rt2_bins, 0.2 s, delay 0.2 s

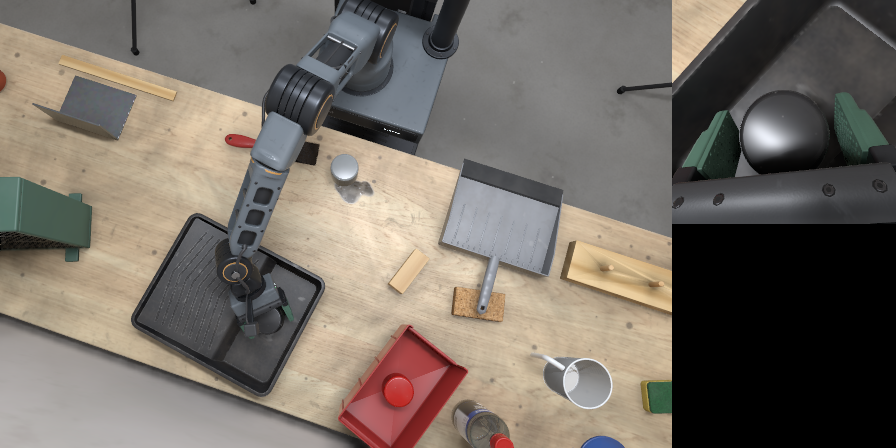R 706 -3 38, 51 47 -72, 67 -74 -1, 82. Camera 628 126 1173, -15 -5 -99, -32 95 0

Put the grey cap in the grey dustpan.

0 112 119 149 129 124 133 0
